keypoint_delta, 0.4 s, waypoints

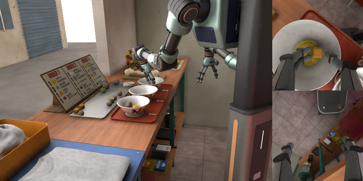R 448 463 1476, 0 100 0, -88 0 -47, 126, tips 0 -75 146, 12 74 147, -12 74 147. L 83 474 1489, 32 94 11, 32 0 -95, 35, tips 0 27 146, 12 -26 147, -12 -25 147. Base. Camera 1380, -2 33 94, 100 5 0

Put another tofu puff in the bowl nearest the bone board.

R500500500500500500500500500 L462456478497502494497501504t500501500i500499500m500498500 B500500500
